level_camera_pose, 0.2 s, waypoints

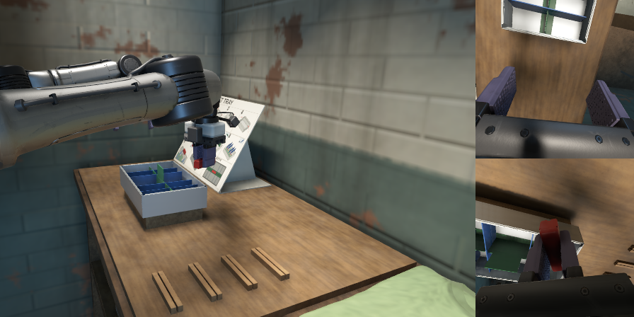R -78 249 907, 0 100 0, 82 0 -58, 17. L -308 194 1086, 16 94 -31, -89 0 -46, 94. Camera 1203, 1 26 97, 100 -3 0
R481562477500600500582500442017 L423548522516594469411500454094

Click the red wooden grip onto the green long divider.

R472562478500600500596500472000 L423548521
